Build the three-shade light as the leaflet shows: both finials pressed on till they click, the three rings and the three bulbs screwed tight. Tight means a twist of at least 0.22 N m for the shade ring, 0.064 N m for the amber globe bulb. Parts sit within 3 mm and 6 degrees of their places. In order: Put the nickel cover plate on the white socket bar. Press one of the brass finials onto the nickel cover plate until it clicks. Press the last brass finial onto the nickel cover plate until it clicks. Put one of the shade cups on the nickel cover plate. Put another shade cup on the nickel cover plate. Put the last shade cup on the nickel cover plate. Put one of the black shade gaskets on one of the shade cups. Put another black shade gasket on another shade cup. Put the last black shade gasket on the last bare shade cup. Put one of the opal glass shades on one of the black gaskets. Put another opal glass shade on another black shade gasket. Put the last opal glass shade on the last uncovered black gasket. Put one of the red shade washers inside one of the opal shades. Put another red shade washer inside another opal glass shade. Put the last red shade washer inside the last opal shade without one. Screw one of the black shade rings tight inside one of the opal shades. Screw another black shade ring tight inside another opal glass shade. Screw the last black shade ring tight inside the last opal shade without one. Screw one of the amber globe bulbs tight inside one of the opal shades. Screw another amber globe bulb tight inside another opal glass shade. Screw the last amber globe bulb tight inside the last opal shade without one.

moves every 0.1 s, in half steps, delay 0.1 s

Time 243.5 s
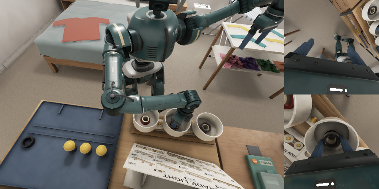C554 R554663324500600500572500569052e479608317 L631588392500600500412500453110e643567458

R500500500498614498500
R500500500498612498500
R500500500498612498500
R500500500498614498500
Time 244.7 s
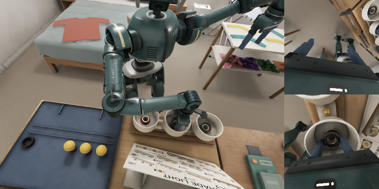C554 R554664324500600500483500402052e480614318 L631588392500600500412500453110e643567458

R500500502498612500500
R500500502498612500500
R500500502498614500500
R500500502498614500500
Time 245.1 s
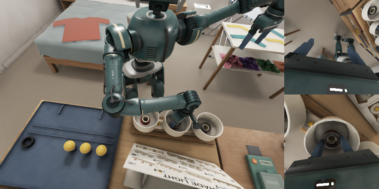C554 R554664324500600500415500447052e480616318 L631588392500600500412500453110e643567458

R500500504498614500500
R500500504498612498500
R500500504498612498500
R500500504498606498500
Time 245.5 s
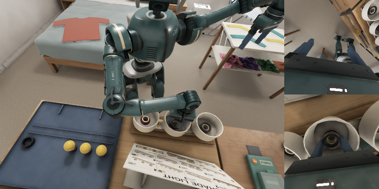C554 R554664324500600500404500528052e480619319 L631588392500600500412500453110e643567458

R502500504500566498500
R502500504500524498500
hold
hold
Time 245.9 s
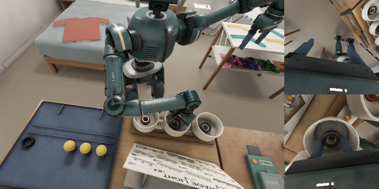C554 R554664324500600500430500571052e480621320 L631588392500600500412500453110e643567458

R502500504500498498514
R502500504500498498508
hold
R500500500
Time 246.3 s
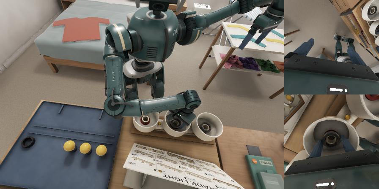C554 R554664325500600500430500571062e480621320 L631588392500600500412500453110e643567458

R500500498500492500500
R500500500500456502500
R500500500500416502500
R500500500502394502500
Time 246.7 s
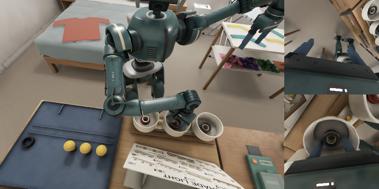C554 R554664325500600500421500561060e480620319 L631588392500600500412500453110e643567458

R498500498502390502500
R500500500502392500500
R500498500500392500500
R500500500500392502500
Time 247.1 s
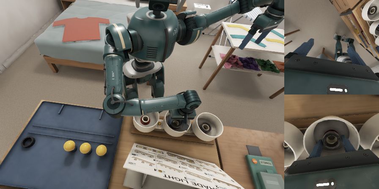C554 R554664325500600500401500487060e480617319 L631588392500600500412500453110e643567458

R500500500502390502500
R500500500502390502500
R500500498502392500500
R500500500502392500500
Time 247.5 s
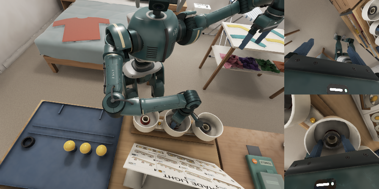C554 R554664325500600500441500419060e480615318 L631588392500600500412500453110e643567458

R498500500500392502500
R500500500500390502500
R500500500502390502500
R500500500502392502500
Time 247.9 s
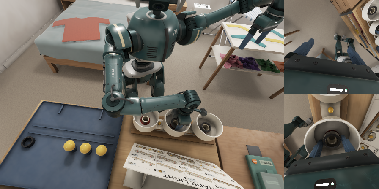C554 R554664325500600499517500402060e480612318 L631588392500600500412500453110e643567458

R500500500502392500500
R500500500502392500500
R500500500500392502500
R500500500500390502500
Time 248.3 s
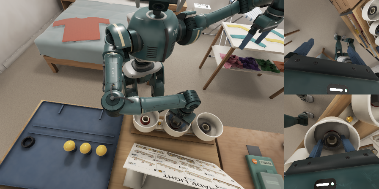C554 R554664325500600500583500444060e479611317 L631588392500600500412500453110e643567458

R500500500502390502500
R500500498502392502500
R500500500502392502500
R500500500500392502500
